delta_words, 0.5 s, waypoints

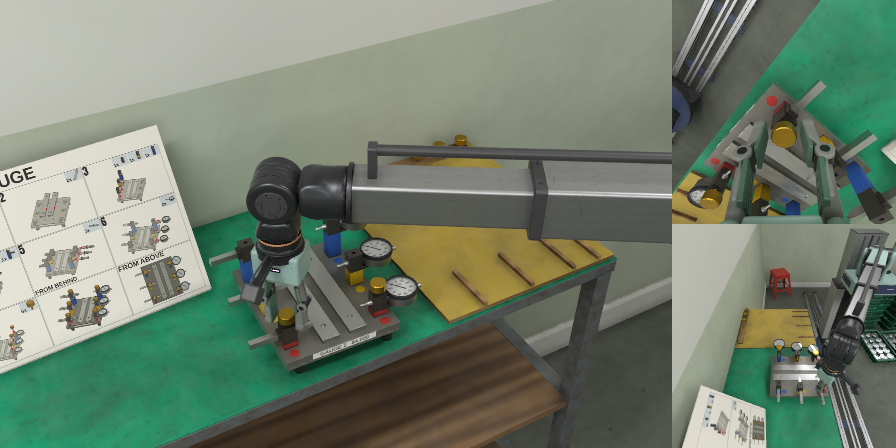R -97 820 865, 0 100 0, -94 0 33, 36. Base. Camera 926, -2 60 80, 100 3 0

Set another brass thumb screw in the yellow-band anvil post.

R right 31 up 69 away 70 tipaway 1 ccw 6 tipleft 1 open 4 B500500500
